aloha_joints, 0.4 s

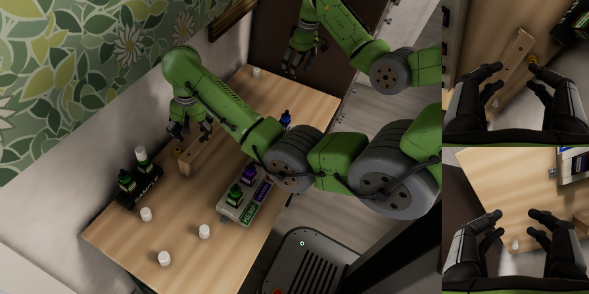R joints 23 -13 47 77 124 143 27, 433 -348 139, 0 0 -100, 27 96 0, 43, tips 18 -29 146, 18 30 146, -18 29 146, -18 -29 147. L joints -11 14 26 65 141 126 -1, 566 79 128, 5 -11 -99, 85 52 -1, 42, tips 18 29 146, 18 -29 147, -18 -29 146, -18 29 147. Torso joints 838. Base. Camera 208 511 763, 32 -53 -78, -84 -54 2
[-0.191, 0.241, 0.453, 1.138, 2.466, 2.194, -0.015, 0.33, 0.018, 0.029, 0.146, 0.018, -0.029, 0.147, -0.018, -0.029, 0.146, -0.018, 0.029, 0.147, 0.404, -0.235, 0.815, 1.343, 2.164, 2.490, 0.465, 0.34, 0.018, -0.029, 0.146, 0.018, 0.030, 0.146, -0.018, 0.029, 0.146, -0.018, -0.029, 0.147, 0.838, 0.000, 0.000, 0.000]

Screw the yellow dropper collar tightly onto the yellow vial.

[-0.189, 0.521, 0.143, 0.925, 2.655, 1.706, 0.848, 0.33, 0.018, 0.029, 0.146, 0.018, -0.029, 0.146, -0.018, -0.028, 0.146, -0.018, 0.029, 0.147, 0.405, -0.237, 0.817, 1.344, 2.164, 2.492, 0.463, 0.34, 0.018, -0.030, 0.146, 0.018, 0.030, 0.146, -0.018, 0.028, 0.146, -0.018, -0.029, 0.146, 0.838, 0.000, 0.000, 0.000]
